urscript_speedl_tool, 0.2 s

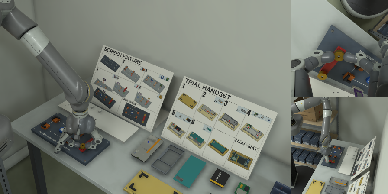R -191 916 908, 0 100 0, -100 0 4, 18, tips 0 -23 157, 30 98 175, 0 19 159, -30 95 176. Base. Camera 964, 5 58 82, 100 -8 0

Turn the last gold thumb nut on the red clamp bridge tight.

speedl(in_tool([0.005, 0.001, 0.000, 0.00, 0.00, -1.06]), a=5)
rq_move(222)
set_thumb([0.000, -0.036, 0.013])
set_index([0.000, 0.006, 0.001])
set_middle([0.000, 0.054, 0.023])
set_ring([0.000, 0.000, 0.000])
set_base([0.000, 0.000, 0.00])
